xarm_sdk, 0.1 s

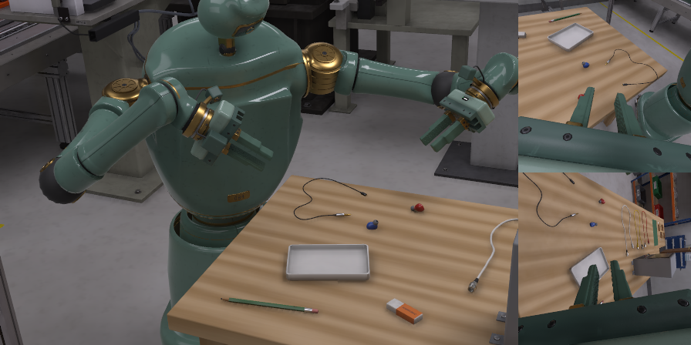R 600 -72 184, 33 75 -58, 35 47 81, 19. L 570 305 124, 4 -84 -54, -100 -1 -6, 32. Camera 1828 -474 813, -85 27 -45, 34 94 -7
right.set_servo_cartesian([599.7, -72.0, 184.0, 125.7, -6.2, 151.9])
right.set_gripper_position(147)
left.set_servo_cartesian([570.2, 305.3, 124.4, -173.6, -57.4, -95.0])
left.set_gripper_position(244)

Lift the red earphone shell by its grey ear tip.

right.set_servo_cartesian([607.9, -67.7, 182.3, 125.5, -3.3, 153.9])
left.set_servo_cartesian([579.4, 297.6, 118.1, -174.8, -48.8, -95.0])
